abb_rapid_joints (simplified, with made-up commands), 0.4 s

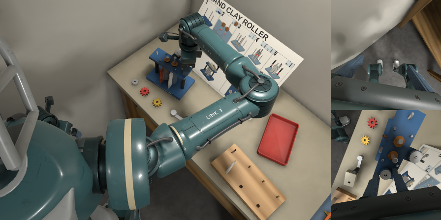R joints 90 67 -101 93 -90 80 -58, 462 -398 162, 0 0 -100, 99 -12 0, 34. L joints -1 9 -41 122 1 -106 30, 295 62 21, 17 -3 -99, -21 -98 -1, 110. Torso joints 413. Base. Camera -110 -255 981, 44 -6 -89, -8 -100 3
T_ROB_R: MoveAbsJ [90.5,67.2,-101.0,92.8,-90.3,79.6,-57.7], v10, fine, tool0;
T_ROB_R: g_MoveTo 33.7;
T_ROB_L: MoveAbsJ [-1.2,9.0,-41.5,121.7,0.7,-106.4,30.5], v10, fine, tool0;
T_ROB_L: g_MoveTo 110.0;
Set_torso [412.7];
Set_base [0.0,0.0,0.0];

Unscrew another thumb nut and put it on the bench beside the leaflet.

T_ROB_R: MoveAbsJ [90.3,67.3,-101.0,92.9,-90.2,79.4,-5.7], v10, fine, tool0;
T_ROB_L: MoveAbsJ [-1.3,9.1,-41.5,121.6,0.7,-106.2,30.5], v10, fine, tool0;
Set_torso [413.5];
Set_base [0.0,-0.1,0.0];
